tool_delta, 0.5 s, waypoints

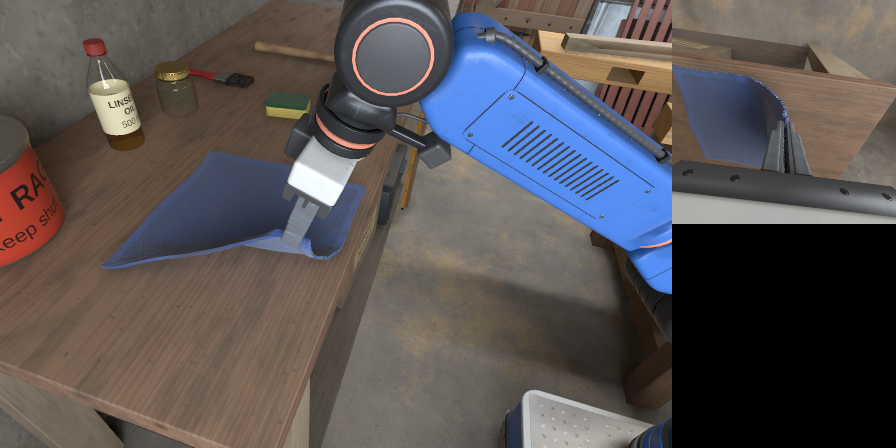R -34 359 365, -30 94 15, -32 5 -95, 4. Camera 1371, 3 68 73, 100 -5 0

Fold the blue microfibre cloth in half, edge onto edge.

R491383477482500507496
